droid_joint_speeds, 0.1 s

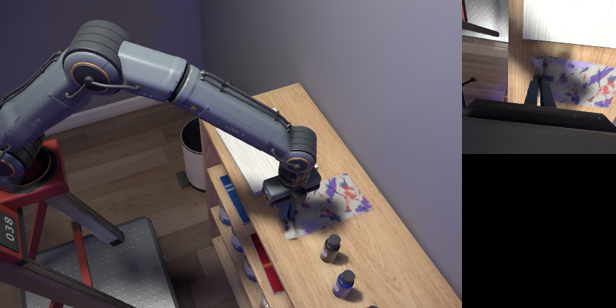R joints 30 40 83 0 57 -120, 621 -344 964, 0 -1 -100, 100 0 0, 7. Torso joints 658. Camera 290 -783 1914, 23 57 -79, 93 -38 0

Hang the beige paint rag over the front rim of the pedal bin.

[0.00, -0.02, -0.02, 0.00, 0.04, 0.00, 0.96, 0.000]
